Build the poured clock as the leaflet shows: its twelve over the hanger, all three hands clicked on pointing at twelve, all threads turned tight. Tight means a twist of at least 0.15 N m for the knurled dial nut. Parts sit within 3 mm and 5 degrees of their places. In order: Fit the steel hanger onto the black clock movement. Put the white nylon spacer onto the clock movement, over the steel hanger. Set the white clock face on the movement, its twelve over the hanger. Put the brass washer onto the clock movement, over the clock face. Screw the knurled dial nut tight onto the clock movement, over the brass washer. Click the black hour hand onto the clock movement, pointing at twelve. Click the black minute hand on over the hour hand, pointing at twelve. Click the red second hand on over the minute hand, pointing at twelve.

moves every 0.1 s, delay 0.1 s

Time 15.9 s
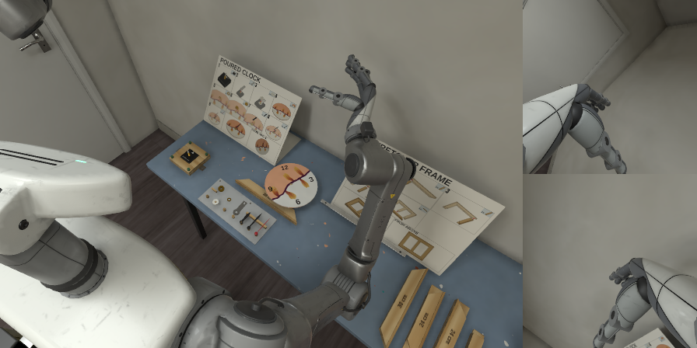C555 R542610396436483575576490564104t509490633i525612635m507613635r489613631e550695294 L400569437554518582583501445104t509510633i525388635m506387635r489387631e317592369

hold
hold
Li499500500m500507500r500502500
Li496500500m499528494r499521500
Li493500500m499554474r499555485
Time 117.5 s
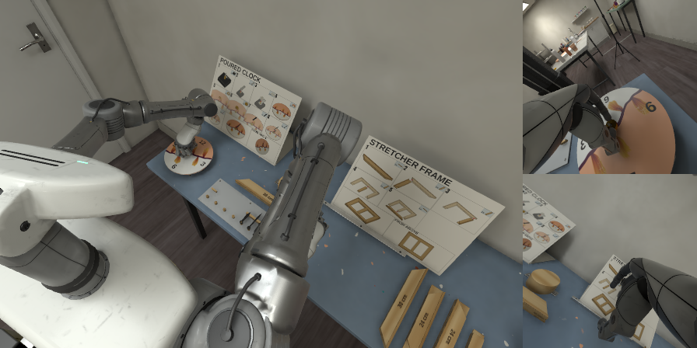C555 R536703342532585541550447569041t512511630i516590632m506547580r489544572e532610349 L425739442500600500556500583008t517466621i518432623m507451568r489453560e384656406

L500498499t500498499i501502499
L500496499t500501500i500499500
hold
L501497499500496500500t500501500
L501497499500477500500t500502500i500498500e502499500
L500498499500457500500t499505500i499495500m500501505r500502505
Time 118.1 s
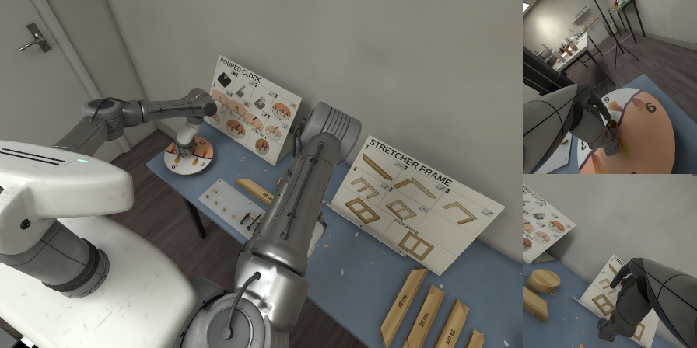C555 R536703342532585541550447569041t512511630i516590632m506547580r489544572e532610349 L425738443500600500554500584009t517467621i518432623m507451568r489453560e384656406

L500498500500446500500m500502508r500503507
L499499500500443500500t499504501m500502508r500503507e471502494
L499498499500442499500m500500506r500501506
L499498499501442499500m500500505
L500498499501442499500r500500503e447499485
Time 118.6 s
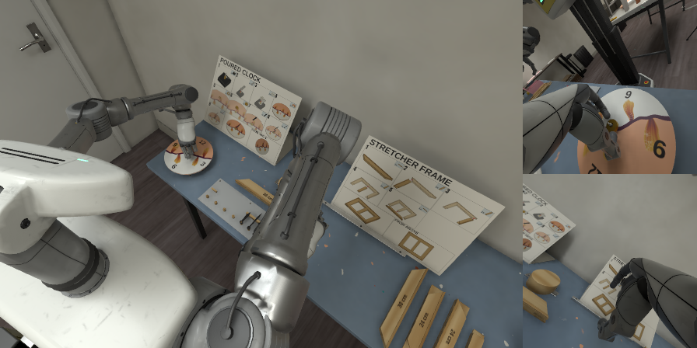C555 R536703342532585541550448569041t512511630i516590632m506547580r489544572e532610349 L425738443499600500469500595016t516472622i518427623m507453577r489457568e371656404

L500497499500442499500
L499497500500442498500
L499498500501443498500e453488481
L499498499502449499500
L500498498501455499500e472491486
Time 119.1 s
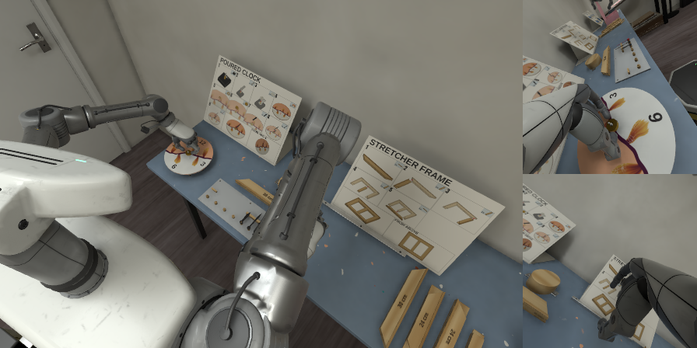C555 R536703342533585541550447569041t512511630i516590632m506547580r489544572e532610349 L424738443498600499401498514016t516472622i517427623m507453580r489457571e341651394

L502498497501459498500e476515478
L503499496501459498500e480545466
L502498497502457498500e488562460
L499499498502452499500
L499498499502447500500
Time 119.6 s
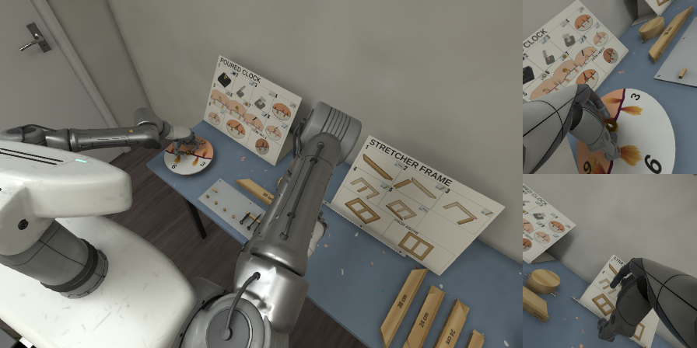C555 R536703342532585541550447569041t512511630i516590632m506547580r489544572e532610349 L424738442499600498414498450016t516472622i517427623m507453580r489457571e333664383

L500498499502443501500
L501498500502442501500
L502499499502442501500
L501499499502442502500
L501498498501442502500
